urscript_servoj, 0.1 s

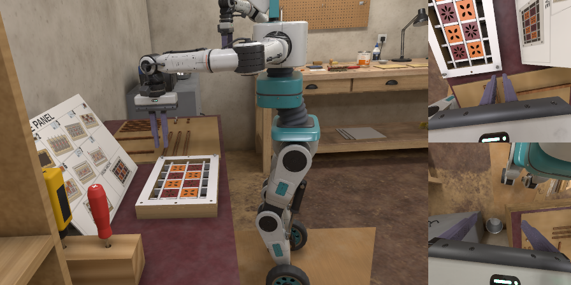R joints 135 54 -100 124 -54 98 -110, 310 -208 281, 0 0 -100, 0 100 0, 128. L joints 98 84 -100 94 91 -87 -69, 401 517 81, 0 0 -100, 98 20 0, 18. Torso joints 386. Base. Camera -19 1447 450, 23 -91 -35, -97 -23 -5
servoj([2.3524, 0.9418, -1.7453, 2.1595, -0.9359, 1.7052, -1.9206]) # right
rq_move(0) # right
servoj([1.7046, 1.4647, -1.7511, 1.6320, 1.5852, -1.5214, -1.2044]) # left
rq_move(219) # left
set_torso([0.386])
set_base([0.000, 0.000, 0.0000])

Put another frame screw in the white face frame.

servoj([2.3535, 0.9415, -1.7442, 2.1578, -0.9342, 1.7069, -1.9211]) # right
servoj([1.8686, 1.3900, -1.8895, 1.7104, 1.6226, -1.5362, -1.0589]) # left
rq_move(211) # left
set_torso([0.385])
set_base([0.000, 0.000, 0.0002])
